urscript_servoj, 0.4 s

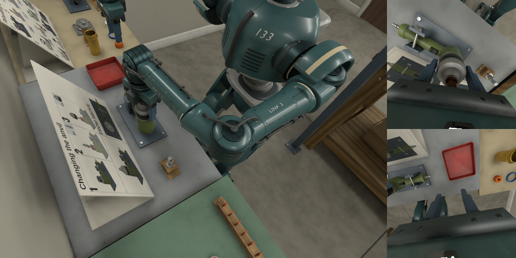R joints 110 69 -96 114 -78 99 -135, 396 -315 220, 0 0 -100, 1 -100 0, 45. L joints 85 6 -86 87 86 -94 -83, 427 -49 119, -1 1 -100, -29 96 1, 66. Torso joints 401. Base. Camera 602 387 737, -37 -40 -83, -83 54 11
servoj([1.9186, 1.1996, -1.6742, 1.9814, -1.3700, 1.7225, -2.3576]) # right
rq_move(150) # right
servoj([1.4916, 0.1040, -1.5043, 1.5141, 1.4933, -1.6321, -1.4434]) # left
rq_move(103) # left
set_torso([0.401])
set_base([0.000, 0.000, 0.0000])

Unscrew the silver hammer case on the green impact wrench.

servoj([1.9205, 1.1994, -1.6728, 1.9801, -1.3683, 1.7248, -2.3583]) # right
servoj([1.5155, 0.1035, -1.5296, 1.5145, 1.5159, -1.6106, -2.3447]) # left
